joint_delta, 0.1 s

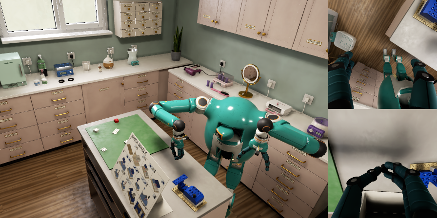R joints 71 73 -47 120 92 -98 -4, 400 -250 109, -1 0 -100, 41 91 -1, 4, tips 0 -10 146, 12 13 147, -12 10 146. L joints 99 66 -50 111 -70 110 -18, 399 183 266, 0 0 -100, 0 -100 0, 126, tips 0 75 145, 12 -74 147, -12 -74 147. Torso joints 467. Base. Camera 1460 160 1105, -78 -38 -50, -46 89 5

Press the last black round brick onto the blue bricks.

R567384468415468467525496t500509496i500490496m500495498 L499501500500500499500500
